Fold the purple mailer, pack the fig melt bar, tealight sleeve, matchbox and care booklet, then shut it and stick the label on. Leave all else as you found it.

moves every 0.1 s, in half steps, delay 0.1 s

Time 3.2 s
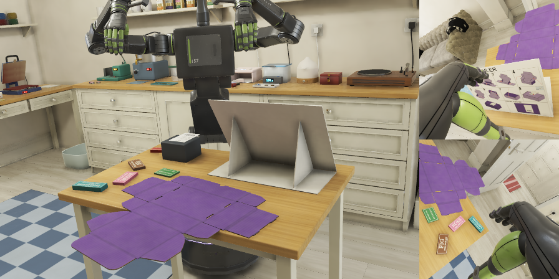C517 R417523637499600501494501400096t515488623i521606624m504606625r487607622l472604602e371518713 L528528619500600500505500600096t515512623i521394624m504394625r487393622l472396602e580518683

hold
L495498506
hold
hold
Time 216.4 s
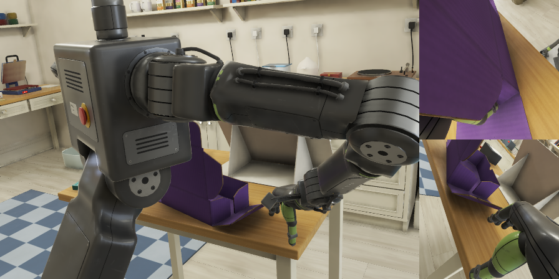C517 R533622461492596527474472592085t515497624i520596627m504598625r488597621l472599605e552535368 L458627541492600496416496554000t516460623i520448626m508448624r490457556l478458550e386530571

R495506509t500505501i500505499m500498501r500498500l500497501
R497506510498502499500t500514501i499500500m500496500r500498500l500496502
R495506509t500504500i500499499m500495500r500496500l500496502
R492504509i500500499m500499500r500499500l499500500
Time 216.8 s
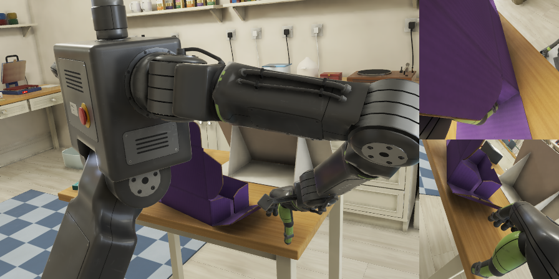C517 R531623463493596527474473593074t515507625i520597627m504593625r488594621l473593608e553536371 L458627541492600496416496554000t516460623i520448626m508448624r490457556l478458550e386530571

R492504509t500509500i500495500m500497500r500497500l500499500
R494504510t500502499i500496499m500495500r500495500l500496501
R494504510i500491499l500495501
R491500514t500499499i500493499m500495500r500495500l500494501
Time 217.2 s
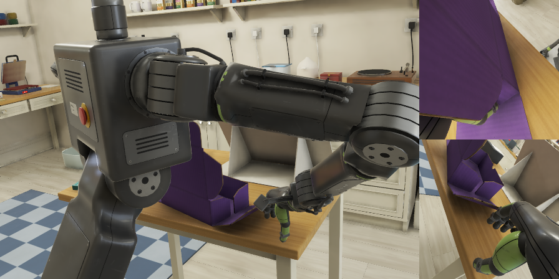C517 R530624465493596526474473593064t515510625i521591626m504588625r488589621l472590608e555538373 L458627541492600496416496554000t516460623i520448626m508448624r490457556l478458550e386530571

R486490520502498501500t500504500i500501500m500499500l500497500
R480476527502494501500t501515499i500497500m500496499r500497500
R473464532504490501500t501523497i500492500m500493499e520474538
R469454537506488502500t501519497i500489500m500493499e519472540
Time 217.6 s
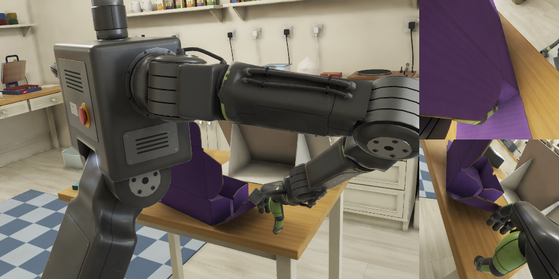C517 R526621470492596527472471592052t515518624i521586625m504584625r488584621l472586609e557537377 L458627541492600496416496554000t516460623i520448626m508448624r490457556l478458550e386530571

R467450540506488502500t499488501i500499500m500501501e517474535
R468452541506488502500m500505501e515480538
R470462542509482505500
R470472542510474506500m500503500
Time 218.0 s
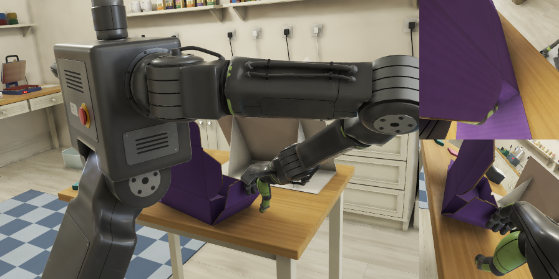C517 R519611479487594531463466587053t515514624i521582625m504583625r488584621l472586609e561531386 L458627541493600496416496554000t516460623i520448626m508448624r490457556l478458550e386530571

R472482542512468507500e497556513 L500510500
R475488545514468509500r500499500l500499500
R473498545517474511500
R466504550520478514500t501502500r500499500l500499500
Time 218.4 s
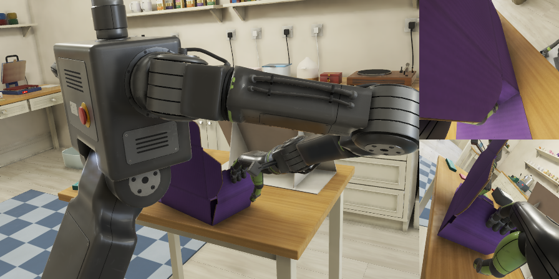C517 R513608489474590535448456573057t515511624i521583625m504584625r488583621l472586609e561541390 L458627541493600496416496554000t516460623i520448626m508448624r490457556l478458550e387530571

R464510549520482514500t501506500i500497500m500499500
R468510541518486513500t501510500i500496500m500497500
R481506526t500499500i501501500
R492502509503498503500i501504500
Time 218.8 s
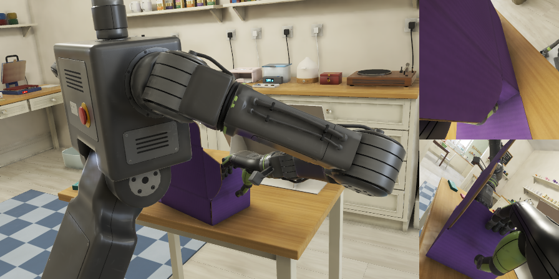C517 R505609498460581543445442559047t516517624i520577625m504581625r488583621l472585609e556559396 L458627541493600496416496554000t516460623i520448626m508448624r490457556l478458550e387530571

Ri501506500
Ri500505500
R499502502t500501500i500501500r500497500l500497500
R492510509505500504500t500506500i500497500m500499500
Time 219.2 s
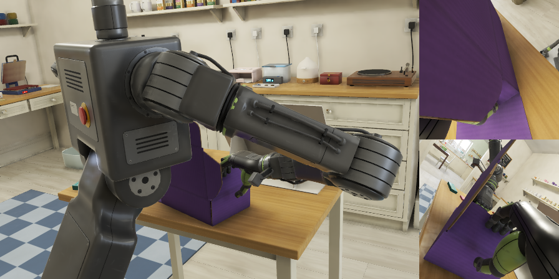C517 R505609499460581543445441559054t515512624i521581625m504581625r488583621l472585609e555561397 L458627541493600496416496554000t516460623i520448626m508448624r490457556l478458550e387530571

R485518518508500506500t501513499i500493500m500497500r500496500l500496500e473550504
R482520519t501522496i499489499m500494499e478542510
R484518516498502499500t501522495i499488498m500493499r500497500l500498500e496514517
R487514512488502490500t499493501i500502500m500499500
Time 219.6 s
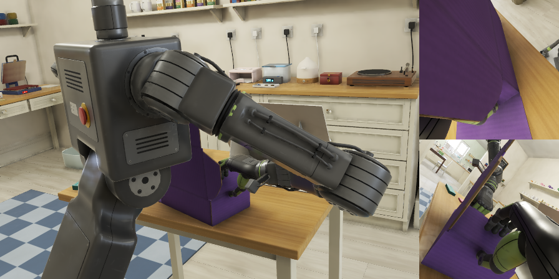C517 R502612502457578546447437557034t515526623i521574625m504576625r488579621l472580609e552568398 L458627541493600496416496554000t516460623i520448626m508448624r490457556l478458550e387530571

R488510511479500482500t500488502m500501501l500499500
R488512511474500475500t500485502i501506501
R489512509472500474500t500494501
R491514508472500474500t500501500i500500501
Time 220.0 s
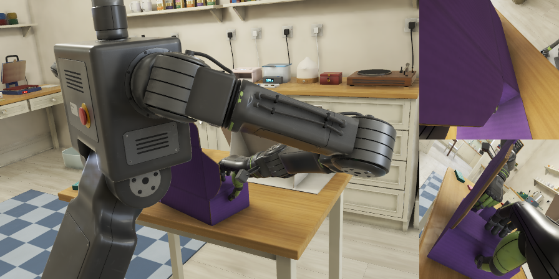C517 R500615503469589533439455565046t515515624i521577625m504575625r488577622l472579609e559557408 L458627542493600496416496553000t515460623i520448626m508448624r490457556l478458550e386530571

R493520505471500476500r500496500l500496500
R496524502471500476500t500508499i500497500m500499500r500494500l500494500
R499530502472500474500t500508499i500497499
R503528500477500478500
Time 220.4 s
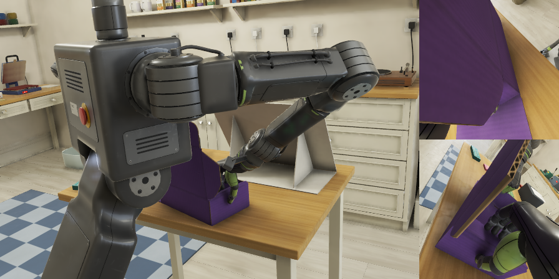C517 R499620504487598514433481572041t515519624i521575626m504576625r488572622l472575609e561529435 L458627542493600496416496554000t515460623i520448626m508448624r490457556l478458550e386530571

R503524497483500483500t500506500i500497500m500497500r500498500l501498500
R504522495489500488500i500497500m500496500r500499500
R505520494491500492500i500496500m500496500r500499500l500497500
R504516495494500495500t500504500i500495500m500496500r500498500l500496500
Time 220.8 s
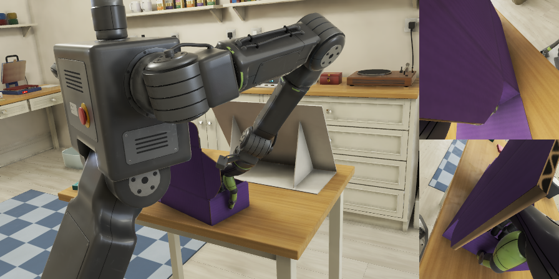C517 R500625503498600502432497573033t515525624i521573625m504573625r488571621l473572609e551516453 L458627542493600496416496553000t515460623i520448626m508448624r490457556l478458550e386530571

R504512495495500496500t500504499r500499500
R502508494495500496500t500504499i500496500m500497500l500497500
R502506494t500504499i500496499m500497500r500499500l500497500
R502504494498500499500t500504499i500495499e496502505
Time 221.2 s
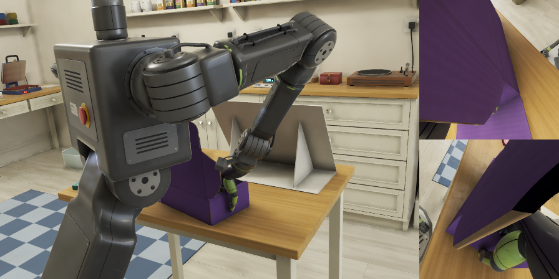C517 R501627503501600499432502573026t515529623i521570625m504570625r488569621l472568609e548515457 L458627542493600496416496553000t515460623i520448626m508448624r490457556l478458550e386530571

R504504495498500499500t501505499m500496500e500502500
R505504494497500497500t501505499i499495499e499502502
Rt501506499i499494499m500496499r500499500e497500503
R504502493
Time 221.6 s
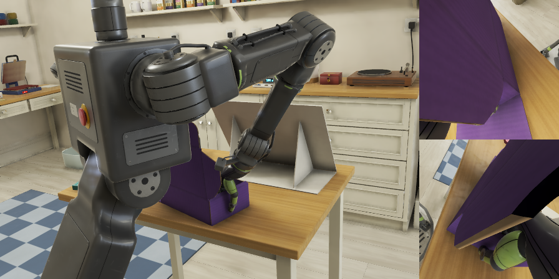C517 R501627502502600498432503573022t516532623i521569625m504569625r488569621l472566609e548515458 L458627542493600496416496553000t515460623i520448626m508448624r490457556l478458550e386531571

R505504494498500499500t500506498i500493498m500495498e499502502
R506504492497500497500t500507498i500492498r500498500e499502502
Rm500494498e499500502
Rt501507498i500491498r500497499
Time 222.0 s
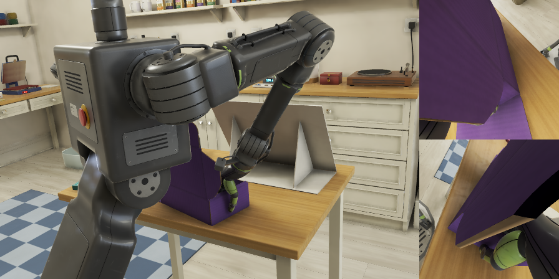C517 R502628502504600497432505573019t515534622i521568625m504568625r488568622l472566609e548515458 L458627542493600496416496553000t515460623i520448626m508448624r490457556l478458550e386531571

Rt501507498i500490498m500494498r500497499
Rt501509497i499488497m500492498l500498500
Rt501510497i499488497
Rt501511497i499488497m500492498
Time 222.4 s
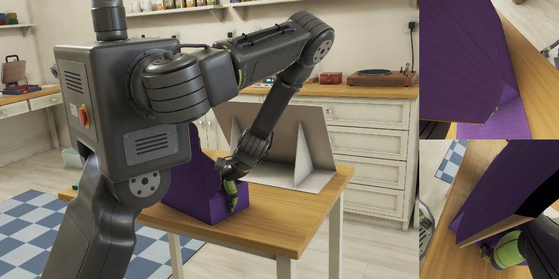C517 R502628502504600497432505573017t515535622i521567625m504567625r488567621l472565609e548515458 L458627542493600496416496553000t515460623i520448626m508448624r490457556l478458550e386531571

Rt501512496i500488497m500492498r500497499
Rt502514495i500486496m501491497l500499500
Rt502515495m501490497
Ri499485496l500499500
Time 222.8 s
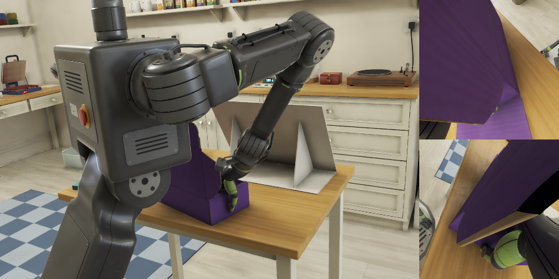C517 R502628502504600497432505573015t515536622i521566625m504567625r488566621l472564609e548515458 L458627542493600496416496553000t515460623i520448626m508448624r490457556l478458550e386531571

Rt502516494i499484496m500490497l500499500
Rt502518493i499484495m500489496r500497500l500499500
Rt502519492i499483494m500489496l500498500
hold
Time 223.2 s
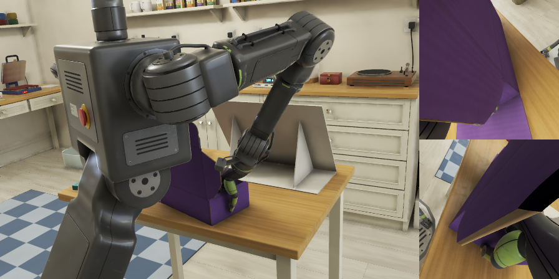C517 R502628502504600496432505573013t515537622i521565625m504565625r488565621l472563609e548515458 L458627542493600496416496553000t515460623i520448626m508448624r490457556l478458550e386531571

Rt503521492i500482494m500488496r500496499
Rt503522491l501499500
Rt503523490i500481493m501487495r500496499
Rt503524489i499480493m501486495r501496499l500499500
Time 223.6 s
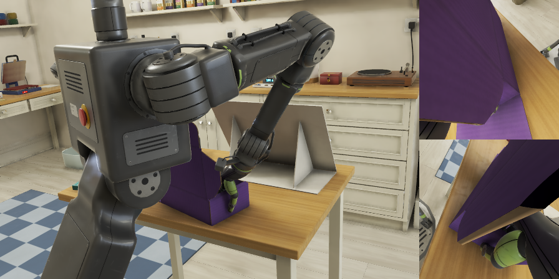C517 R502628501504600496432505573011t515538622i522564625m503565625r487564621l472562609e548515458 L458627542493600496416496553000t515460623i520448626m508448624r490457556l478458550e386531571

Rt503525488
Rt503526488i498479492m500486494r500496499l500498500
hold
hold
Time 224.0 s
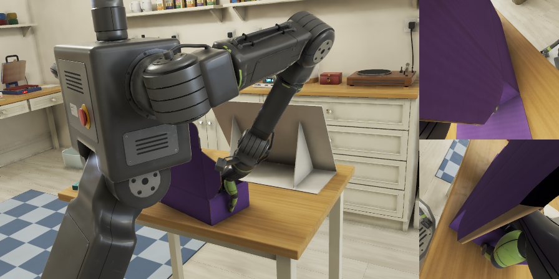C517 R502628501504600496432505573010t515538622i521563625m503563625r488563621l472561609e548515458 L458627542493600496416496553000t515460623i520448626m508448624r490457556l478458550e386531571

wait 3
Rt503523490i499482493m501487494r501496499l500498500
Rt502519492i499485494m501489495
Rt502513496i500488496m501491496r500497499
R503500497t501508498i500492498m501494498r500498500
Rt500503499i500497499m500498499r500499500l500499500
Rt500500499i499501500m499501500r500501500l500501500
Rt500498500i500503500m499503500r500503500l500503500
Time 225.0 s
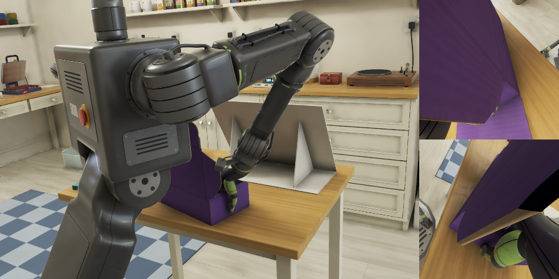C517 R502628502504600496431505573013t515536623i521564625m503564626r487564622l472560610e548515458 L458627542493600496416496553000t515460623i520448626m508448624r490457556l478458550e386531571

Rt500498500r500503500
Rl500503500
Rt500494500i500503499m501503499r500504500l499507500
Rt500493501r500504500l501510499
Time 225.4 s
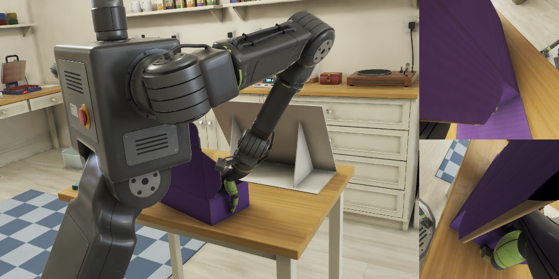C517 R502628501504600496432505573018t515534623i521568626m503568626r487567622l472565610e548515458 L458627542493600496416496553000t515460623i520448626m508448624r490457556l478458550e386531571

Rt500493502i500503500l501506499
Rt500495501m501501500r500500499l501502500
R498498499499500502500m501500500r500499500
R497496497497500510500t500498500m501499500
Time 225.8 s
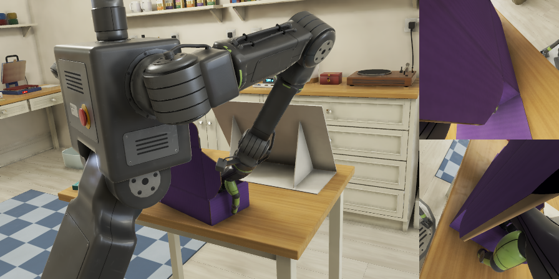C517 R502628501504600496432505573030t515526624i521572625m504571625r487570621l473572609e548515458 L458627542493600496416496553000t515460623i520448626m508448624r490457556l478458550e386531571

R497496495495498519500i500499500
R496496492492496528500m500498500
R496494489491496532500
R498494490490496534500m500498500e534582429
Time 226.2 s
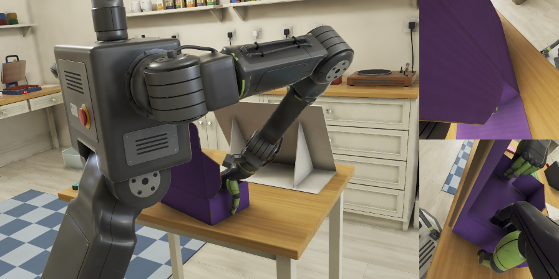C517 R501627500488599491430498572031t514525624i521571625m504571625r487570622l473572609e554523450 L458627542493600496416496553000t515460623i520448626m508448624r490457556l478458550e386531571

R496494492490498534500e522584437
R498496490490498534500i500498500m500498500e510580448
R496496489491496532500e502574454
R495494491491496532500e494572464
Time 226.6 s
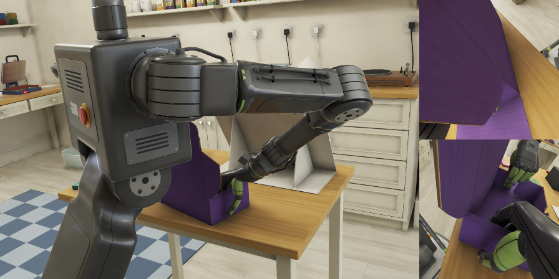C517 R499626498464592484431486571030t514525624i521570625m504570626r487570622l473572609e559540436 L458627542493600496416496554000t515460623i520448626m508448624r490457556l478458550e386530571

R495496491491496532500e488568474
R495496491493498530500e485560480
R496496492495498525500e486548483
R498502493496498515500m499498499e489530491
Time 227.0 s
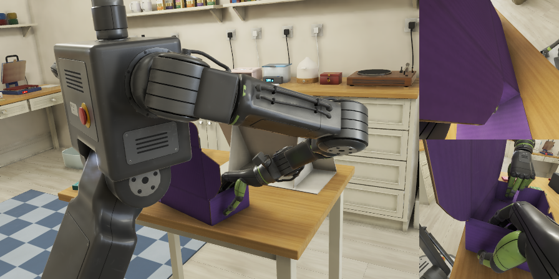C517 R497624496445581478434474570030t514525624i521570625m504570626r487570622l472572609e557554430 L458627542493600496416496554000t515460623i520448626m508448624r490457556l478458550e386530571

hold
R500506494t501502500i500498500r500494500l500494500
Rt501510498i500494499m501496499
Rt502520494i500489497m501494498r500496499
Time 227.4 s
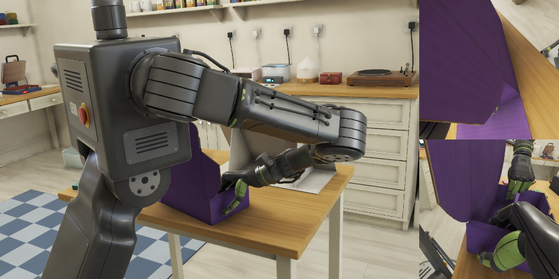C517 R497624496443579478434472570028t515526624i521569625m503569625r487568622l472568610e556558429 L458627542493600496416496554000t515460623i520448626m508448624r490457556l478458550e386530571

Rt502522493i500488496m501494498r501495498
Rt502514495
Rt502516494i499489497m500496499
Rt502520490i499486495m500495498r500497500
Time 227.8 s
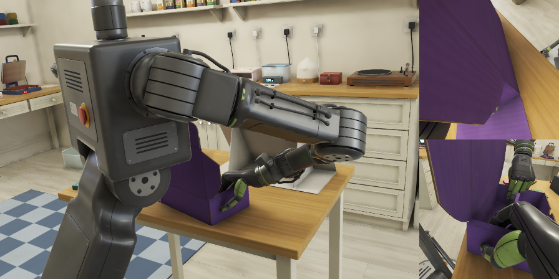C517 R497624496443579477434472569011t516538621i521564624m505564624r488563621l472566609e556557429 L458627542493600496416496554000t515460623i520448626m508448624r490457556l478458550e386531571

Rt502521490i499485495m500495498
Rt503524489i500482494m500491498l501496500
Rr500497499
Rt503525488i499481493r500496499l501496500
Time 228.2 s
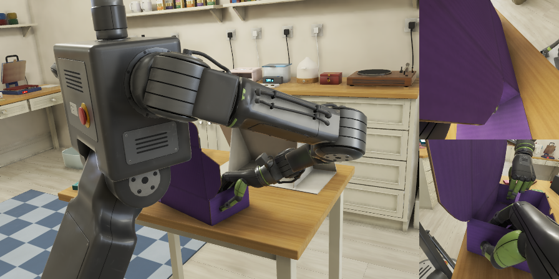C517 R497624496443579477433472569008t516539621i521563624m504562624r488562621l472564609e556557429 L458627542493600496416496554000t515460623i520448626m508448624r490457556l478458550e386531571

Rt502526488i498481493m500491497l500497500
Ri499480493
Rt503526487
Rl501498499
hold
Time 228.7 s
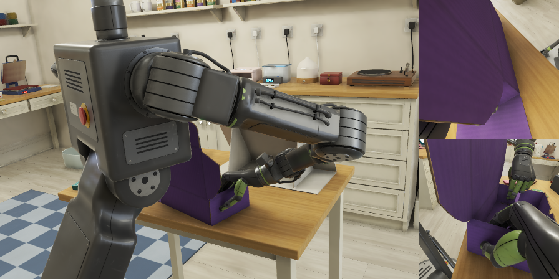C517 R497624496443579477433472569006t516540622i522562625m504561624r488560621l472560610e556557429 L458627542493600496416496554000t515460623i520448626m508448624r490457556l478458550e386530571

hold
hold
R498510496495502506500i498481492r500497499l501500500
R498516496e490522499
R498520496492502506500e487528500
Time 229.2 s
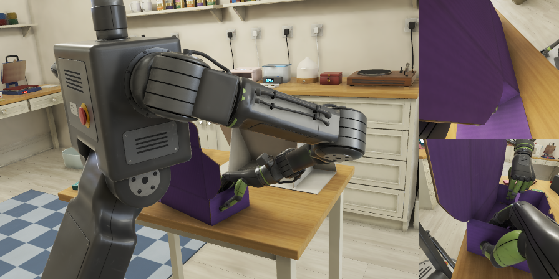C517 R497624496443579477433472569006t516539622i521561625m504560624r488560621l472559609e556558429 L458627542493600496416496554000t515460623i520448626m508448624r490457556l478458550e386530571

R498524496e485532503
R498526496489502507500
R498524496
hold
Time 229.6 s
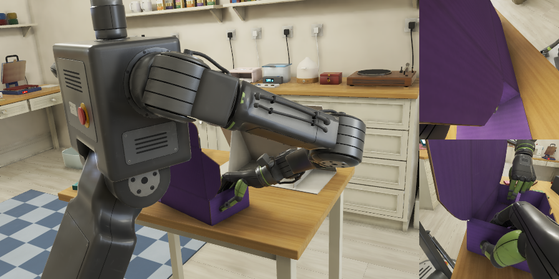C517 R497624496443579477433472568004t517540621i520560625m504559624r487558620l472559609e555560428 L458627541493600496416496554000t515460623i520448626m508448624r490457556l478458550e387531571

hold
R498512496492504506500 L500506500t502486494i500509496m498506497
R498504496495506503500 L500500500t500501500i500501500m500501500
R497502497t502524488i500484493r500499500l501499500e496512492 L500500500t500502500i499498500m501498500
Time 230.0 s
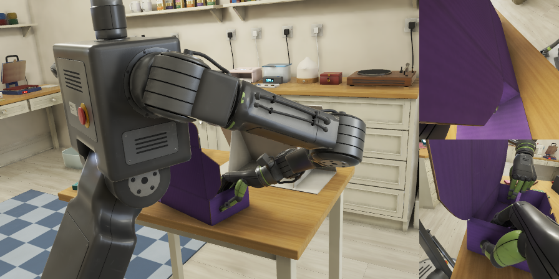C517 R497624496444579477432472568003t517541621i520560625m504558624r488557620l472559609e555560428 L458627542492600496416496554000t515460623i520448626m508448624r490457556l478458550e387531571

Lt500503500i499496500m501496500
L500500497i499494501
Li499494501
hold
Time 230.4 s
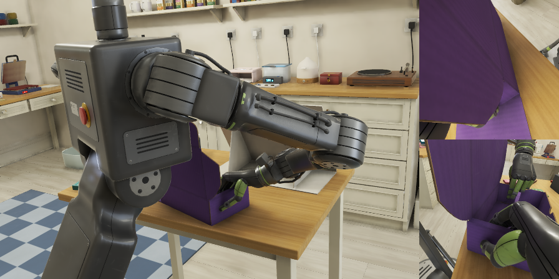C517 R497624496444579477433473569003t517541621i522560625m504558624r487557620l473559609e555560427 L458627542492600496416495554003t515464624i520447626m509446623r490457556l478458550e386530571

Rt502522489 Lt500498500
Ll500500499
Rt502519491i498486495m501495498l499500500 Lt500502500i500492499m500495500r500501501l500501501
Rt501514494i499489496m500497498 Li501493500m500494501r500501502l500500503
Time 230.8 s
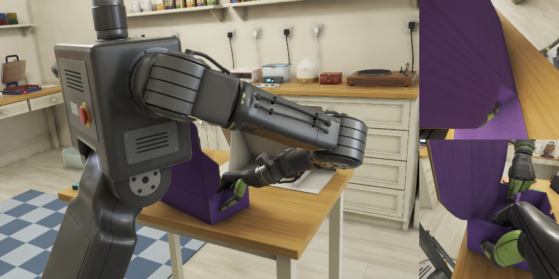C517 R497624496443579477434473570003t517541621i522560625m504558624r487557620l473558609e555561427 L458627542492600495416495554003t515463624i519446626m509445624r490457556l478458550e387531571

Rt501510496i499491497m500498499r500500501 Lt500503501i502492500r500502506l501502504
Rt500507498i500492497m500498499l501500500 Lt500502501i503496500m499499501r500501504l501502507
Rt500505498i500494498m500499499 Lt500504500i503496499m499498500r500502506l500501505
R500504494t500502499i500498499m500499499r500500499l501500500 Lm499498500r500501506l500501504
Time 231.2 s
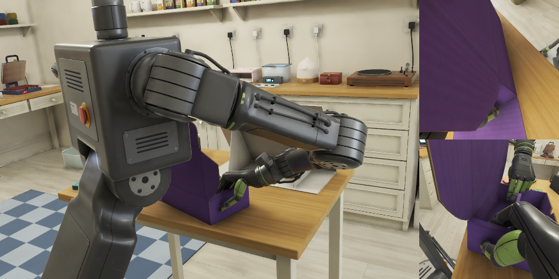C517 R497624496443579477434472570004t517541621i521561625m504559624r487557621l471559609e555561427 L458627542492600495416495554013t515467624i521439626m508439625r490459561l479460555e387531571

Rt500499500i500501500m500501500r500501499l499501500 Lt500503500m499498500r500501505l500500505
Li501499500r500500504l501500505
L501496498t500502500i501498500m499498500l501500504
L501480498
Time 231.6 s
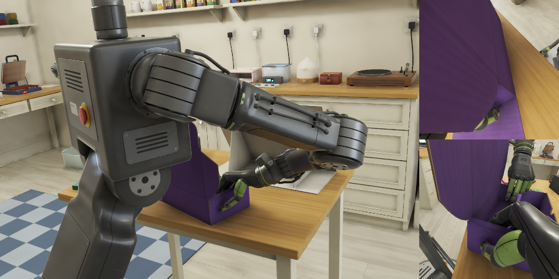C517 R497624496443579477434472570008t517539622i521563625m504561624r487559621l471559609e555561426 L458627542492600496416495554019t515470624i523437625m507437625r490460567l479461561e386530571

Rt499498501i500497499r500502501l502500500 L504460498t500502500i500498500m500497500l500500502
Rt500512497i500490497m500496499r501500500 L504446498r500500499l500500499
Rt502525489i499484494m501493497r501498500l501499500 L504438501t501502500i500498500m500498500r500500498l500500498
Rt503529485i499483493m501492497r500497499 L504438501
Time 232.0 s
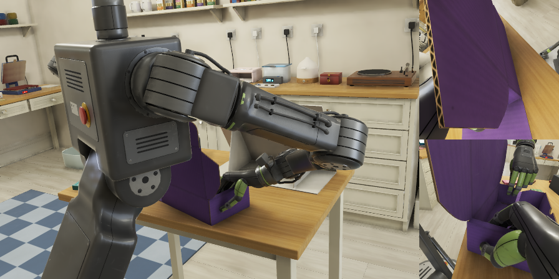C517 R497624496443579477434472570007t516539622i521562625m504560624r488560621l472560609e555561426 L459619542492600496416495554023t514472624i524434625m506434625r490460568l479461563e384527570

Rt503527485i499482493m500492497r500497499l500498500 L504442498l500500498
Rt503526486m500492497 L504464498t500501500
Ri500481493m500491497l500498500 L501488498
Rt503527486i500480493
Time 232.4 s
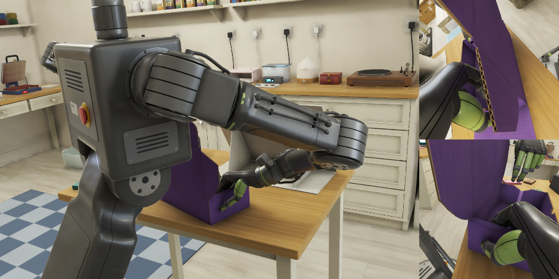C517 R497624496443579477434472570002t516543621i520561625m504559624r488557620l472558609e555561426 L460608543492600496416495554026t515473624i524433625m506433625r490460566l479461560e381522568

Rm501491496l500498500 L500498497
hold
L500498497
L500498497
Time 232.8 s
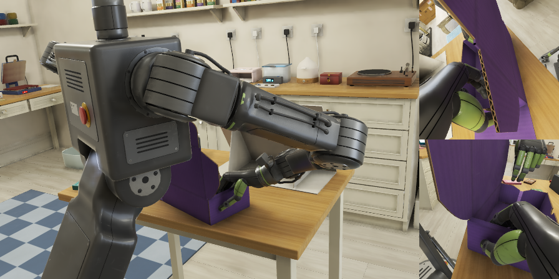C517 R497624496443579477434472570002t517542622i521561625m504558625r488557620l471556609e555561426 L460608543492600495416495554026t515474624i524433625m506433625r490460566l479461560e381522568

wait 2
R498508496496500505500
R498514496495500506500
R498518496492500506500
R498522496
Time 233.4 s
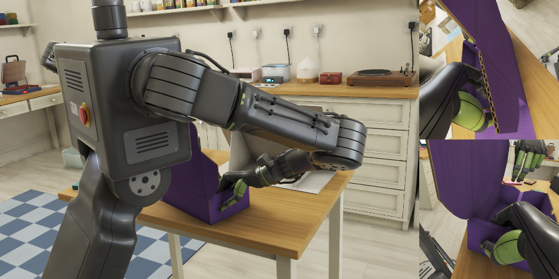C517 R497624496442579477434472569002t517542622i521561625m505558624r488557620l471556609e555561427 L460608542492600495416495554026t515474624i524433625m506433625r490460566l479461560e381522568

R498524496489500507500 L501498498
hold
hold
hold
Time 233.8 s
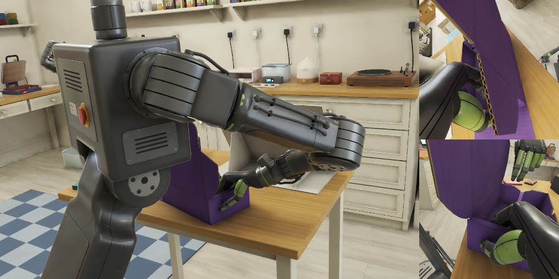C517 R497625496443579477433471569002t518542622i522561626m505558624r488557620l471556609e554562427 L459608542492600495416495554026t515474624i524433625m506433625r490460566l479461560e381522568

R498512493492502504500
R498504493495504503500t501525487i498481493m500492497l501500500
R497502495495502503500t501521490i499483494m500493497
Rt500515494i499488496m500495498
